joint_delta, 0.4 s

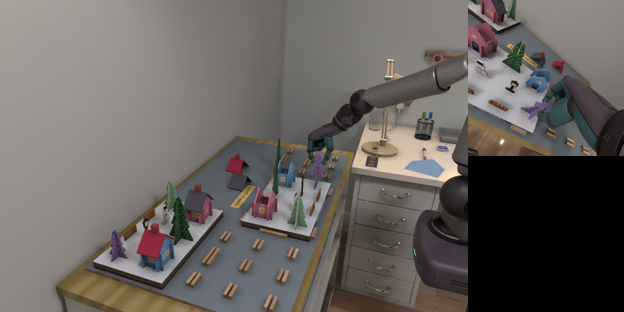R joints -18 2 -44 114 31 33 -46, 472 -120 126, 1 0 -100, 100 -1 1, 11, tips 15 27 124, 16 61 125, 7 45 63, -10 43 56, -22 41 51. Torso joints 541. Base. Camera 282 1044 631, 36 -85 -39, -92 -39 0

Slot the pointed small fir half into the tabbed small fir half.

R505510502508525490476489t501513497i502489496m500499501r500499500l501499501
